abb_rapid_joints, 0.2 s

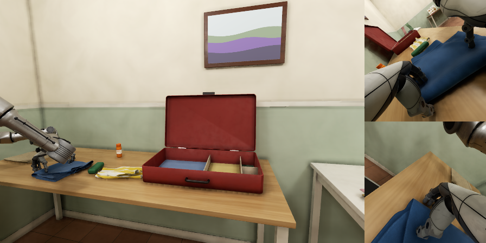R joints 32 33 -60 114 54 -64 -18, 464 -20 26, 0 -6 -100, 2 100 -6, 64, tips 12 11 134, 25 91 135, 6 92 136, -11 91 131. L joints 45 14 -41 68 73 -67 -54, 655 -23 24, -1 -8 -100, 2 100 -8, 64, tips 12 -11 134, 25 -91 135, 7 -91 135, -11 -92 131. Torso joints 815. Base. Camera -457 -1276 509, 95 28 -14, 28 -96 -2
T_ROB_R: MoveAbsJ [31.7,33.3,-59.6,114.3,53.8,-64.5,-18.3], vmax, fine, tool0;
T_ROB_R: g_MoveTo 64.2;
T_ROB_R: Set_thumb [12.1,10.9,133.9];
T_ROB_R: Set_index [25.0,90.9,135.4];
T_ROB_R: Set_middle [6.4,91.6,135.5];
T_ROB_R: Set_ring [-11.4,91.3,131.0];
T_ROB_L: MoveAbsJ [45.5,14.1,-40.6,68.1,72.8,-67.1,-54.3], vmax, fine, tool0;
T_ROB_L: g_MoveTo 63.8;
T_ROB_L: Set_thumb [12.1,-10.9,133.9];
T_ROB_L: Set_index [24.6,-90.6,135.3];
T_ROB_L: Set_middle [6.6,-91.2,135.1];
T_ROB_L: Set_ring [-11.5,-92.0,131.1];
Set_torso [814.7];
Set_base [0.0,0.0,0.0];

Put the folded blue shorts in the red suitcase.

T_ROB_R: MoveAbsJ [31.5,33.2,-59.8,114.0,53.7,-64.2,-18.6], vmax, fine, tool0;
T_ROB_R: g_MoveTo 64.3;
T_ROB_R: Set_thumb [12.2,10.6,134.0];
T_ROB_R: Set_index [25.1,91.3,135.4];
T_ROB_R: Set_middle [6.4,92.0,135.5];
T_ROB_R: Set_ring [-11.4,91.1,131.0];
T_ROB_L: MoveAbsJ [45.4,13.8,-40.7,67.4,72.8,-66.8,-54.8], vmax, fine, tool0;
T_ROB_L: g_MoveTo 64.1;
T_ROB_L: Set_thumb [12.4,-10.5,133.9];
T_ROB_L: Set_index [24.6,-91.6,135.3];
T_ROB_L: Set_middle [6.7,-91.3,135.1];
T_ROB_L: Set_ring [-11.5,-92.2,131.1];
Set_base [0.0,0.2,0.0];
